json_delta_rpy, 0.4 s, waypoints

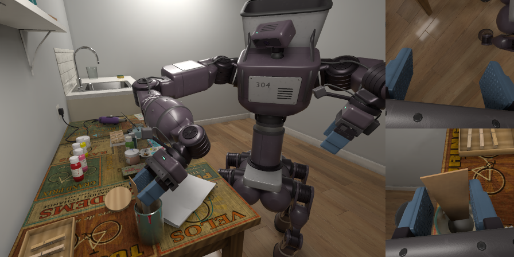R 828 -249 148, 72 -49 -50, -56 -83 1, 46. L 548 165 223, -9 -41 -91, -97 23 0, 84. Camera 1144 13 450, -86 -36 -35, -38 93 -2

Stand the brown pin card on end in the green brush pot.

{"right": {"position": {"x": -26.4, "y": 17.3, "z": 24.9}, "rotation": {"roll": 0.1, "pitch": 0.1, "yaw": 0.1}, "grip": 0.86}, "left": {"position": {"x": -0.1, "y": 0.1, "z": 0.2}}}
